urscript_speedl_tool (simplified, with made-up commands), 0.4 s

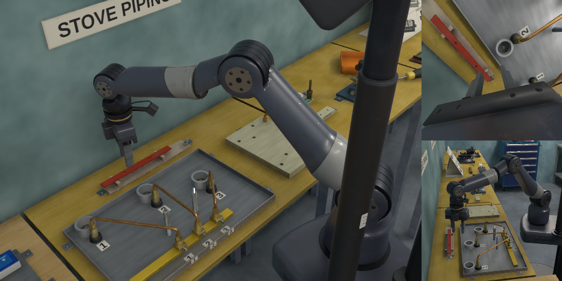R -256 729 951, 0 100 0, 42 0 -91, 40. Base. Camera 842, -3 59 81, 100 5 0

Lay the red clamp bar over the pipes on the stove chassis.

speedl(in_tool([0.034, -0.122, 0.123, 0.00, 0.01, -0.61]), a=5)
rq_move(163)
set_base([0.000, 0.000, 0.000])
